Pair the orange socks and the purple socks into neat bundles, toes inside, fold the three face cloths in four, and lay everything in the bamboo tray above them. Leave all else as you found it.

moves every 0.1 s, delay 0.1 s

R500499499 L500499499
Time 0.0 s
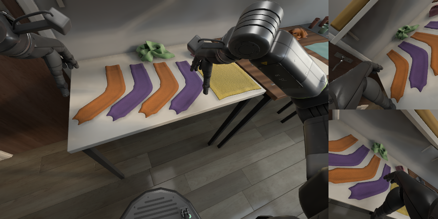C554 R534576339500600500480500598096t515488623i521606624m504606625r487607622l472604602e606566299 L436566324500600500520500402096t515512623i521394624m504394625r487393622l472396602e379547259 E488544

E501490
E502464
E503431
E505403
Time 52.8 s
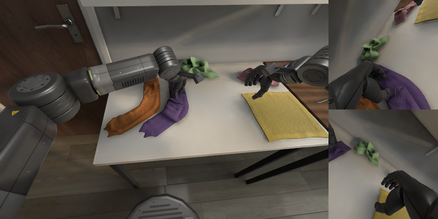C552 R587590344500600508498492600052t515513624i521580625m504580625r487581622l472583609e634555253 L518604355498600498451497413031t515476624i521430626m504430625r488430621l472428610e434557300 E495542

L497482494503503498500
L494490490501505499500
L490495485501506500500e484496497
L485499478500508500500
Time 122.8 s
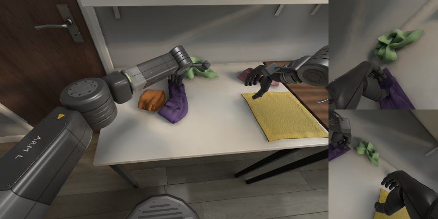C552 R587590344500600508498492600052t515513624i521580625m504580625r487581622l472583609e634555253 L520613378500600500494500400021t515471625i521435626m504435625r487435622l473433609e459561299 E495542

L499499497t500494500i500506500m500505500r500506500l500505500
L499499497t500494500i500506500m500505500r500506500l500505500
L499499496t500494500i500506500m500505500r500506500l500505500
Lt500494500i500506500m500505500r500506500l500505500
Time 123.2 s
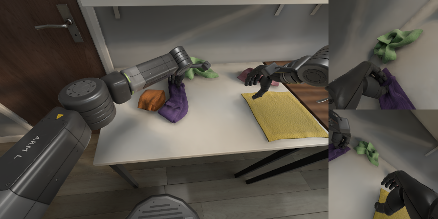C552 R587590344500600508498492600052t515513624i521580625m504580625r487581622l472583609e634555253 L520613377500600500494500400008t515465625i521443626m504441625r487442622l472439609e458561299 E495542

L499499497499500499500t500494499i500507499m500505500r500506500l500505500
L499499497t500493499i500507499m500505500r500506500l500505500
L499499497t500493499i500507499m500505500r500506500l500506500
L499499497m500506500r500506499l500506500
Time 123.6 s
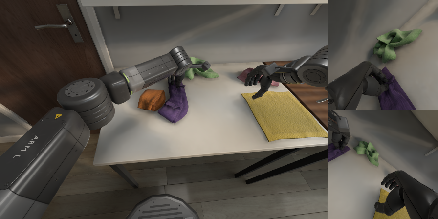C552 R587590344500600508498492600052t515513624i521580625m504580625r487581622l472583609e634555253 L520613376501600499494499400000t515461625i522447626m504446626r487449622l472445609e457561300 E495542

L499499497t500497499i499504499m500506499l500506500
L499499497t500495499i499504499m500502499
Lt501483494i499510496m501504497
Lt503472489i498516494m501507496
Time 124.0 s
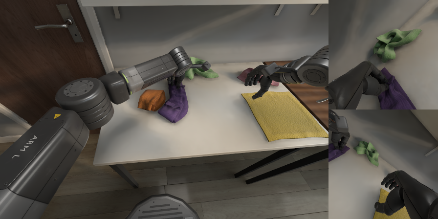C552 R587590344500600508498492600052t515513624i521580625m504580625r487581622l472583609e634555253 L520613376501600499494499400000t515462626i522448626m504448626r487453621l472451609e456561300 E495542

Lt504465483i498520491m501510494
Lt504466484m500510495
Li500521491
hold
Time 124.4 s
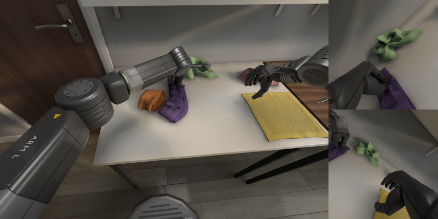C552 R587590344500600508498492600052t515513624i521580625m504580625r487581622l472583609e634555253 L520613376501600499494499400000t514460625i520447626m503449625r487453621l472451609e456561300 E495542

hold
hold
Lm502508496
L499499499
